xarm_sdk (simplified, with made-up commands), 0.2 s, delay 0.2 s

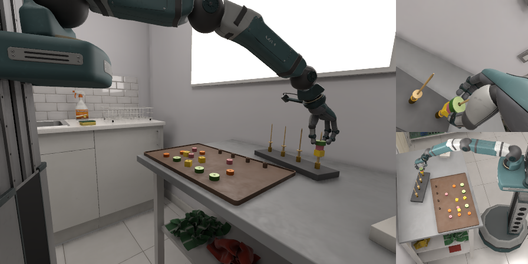R 830 -107 131, 0 0 -100, 99 -16 0, 38, tips 16 20 124, 24 73 125, 6 74 126. Base. Camera 185 -549 257, 37 92 -16, 93 -37 2
arm.set_servo_cartesian([829.9, -106.9, 131.0, -180.0, -0.1, 80.9])
arm.set_gripper_position(338)
arm.move_thumb(15.6, 20.1, 124.4)
arm.move_index(24.3, 72.9, 125.4)
arm.move_middle(6.1, 73.6, 125.6)
base.move(0.0, 0.0, 0.0)

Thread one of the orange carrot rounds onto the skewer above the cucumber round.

arm.set_servo_cartesian([827.6, -106.1, 175.1, -179.9, 0.0, 80.9])
arm.set_gripper_position(326)
arm.move_thumb(15.5, 22.0, 124.4)
arm.move_index(23.3, 72.0, 125.4)
arm.move_middle(6.1, 72.7, 125.6)
